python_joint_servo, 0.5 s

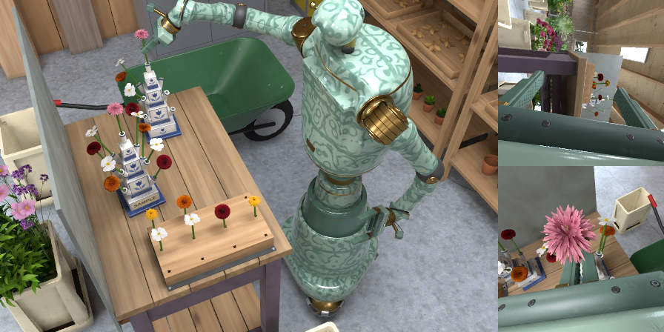R joints 72 64 -41 100 82 -98 69, 584 -452 1246, 74 -18 -65, -26 -97 -2, 5. L joints -38 10 -23 56 -7 113 -147, 80 264 783, 97 15 17, -15 -13 98, 110. Torso joints 397. Base. Camera 812 1092 2330, -24 -62 -75, -92 39 -3
right.servo_j([1.260, 1.116, -0.707, 1.737, 1.433, -1.707, 1.198])
right.gripper.move(0.005)
left.servo_j([-0.664, 0.179, -0.400, 0.981, -0.131, 1.979, -2.571])
left.gripper.move(0.110)
torso.move(0.397)
base.move(0.000, 0.000, 0.000)

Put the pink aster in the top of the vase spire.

right.servo_j([1.225, 1.126, -0.710, 1.750, 1.406, -1.668, 1.197])
right.gripper.move(0.022)
